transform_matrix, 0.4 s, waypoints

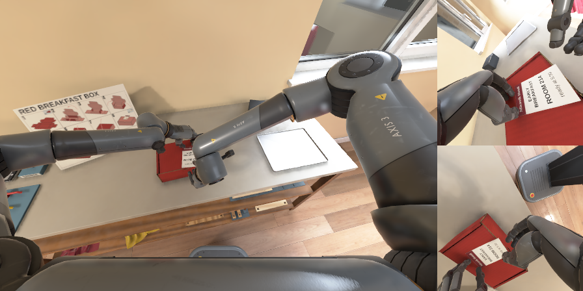R 436 90 125, 75 51 -42, -42 -11 -90, 20, tips 16 30 124, 25 68 124, 6 65 124, -14 65 121. L 576 146 98, 19 3 -98, -42 91 -6, 26, tips 18 -27 123, 26 -70 125, 6 -70 124, -15 -70 121. Base. Head 0 52. Camera 122 0 664, 62 0 -79, 0 -100 0
right matrix: 0.505 -0.420 0.754 0.436 -0.854 -0.114 0.508 0.090 -0.128 -0.900 -0.416 0.125; gripper: 0.020; thumb: 0.016 0.030 0.124; index: 0.025 0.068 0.124; middle: 0.006 0.065 0.124; ring: -0.014 0.065 0.121
left matrix: -0.887 -0.422 0.188 0.576 -0.424 0.905 0.028 0.146 -0.182 -0.055 -0.982 0.098; gripper: 0.026; thumb: 0.018 -0.027 0.123; index: 0.026 -0.070 0.125; middle: 0.006 -0.070 0.124; ring: -0.015 -0.070 0.121
base: 0.000 0.000 0.000
head: -0.002 0.907

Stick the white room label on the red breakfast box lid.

right matrix: 0.433 -0.613 0.660 0.471 -0.887 -0.160 0.433 0.036 -0.160 -0.774 -0.613 0.128; thumb: 0.016 0.029 0.124; index: 0.025 0.064 0.125; middle: 0.006 0.065 0.125
left matrix: -0.888 -0.421 0.185 0.576 -0.424 0.905 0.025 0.148 -0.178 -0.056 -0.982 0.090; gripper: 0.035; thumb: 0.015 -0.018 0.124; ring: -0.014 -0.070 0.121
